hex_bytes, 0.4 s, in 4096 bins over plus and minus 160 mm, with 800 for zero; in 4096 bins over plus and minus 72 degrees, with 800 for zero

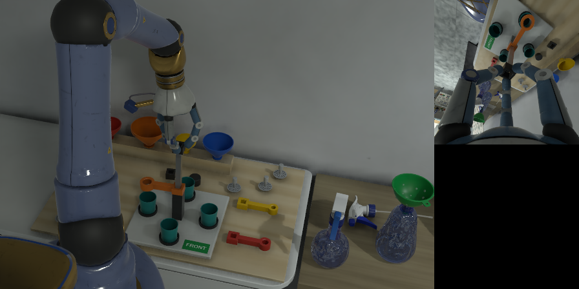R -39 897 1134, 13 99 -9, 24 6 97, 21, tips 0 -16 146, 18 10 147, -16 9 147. Base. Camera 1140, 3 62 78, 100 -5 0

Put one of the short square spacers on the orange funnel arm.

83C81B973800800800F598008008007F28107F380D80E800800800800
